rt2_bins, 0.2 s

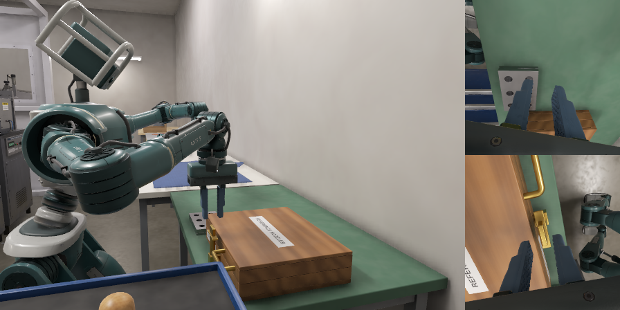R 382 -276 136, 1 0 -100, -99 -12 -1, 26. L 406 147 173, 14 -24 -96, 99 -2 15, 24. Base. Camera 307 -991 387, 17 97 -15, 99 -17 1

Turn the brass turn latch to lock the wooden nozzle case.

0 128 128 120 128 128 128 196 128 128 128 128 128 128 199 128 128 128
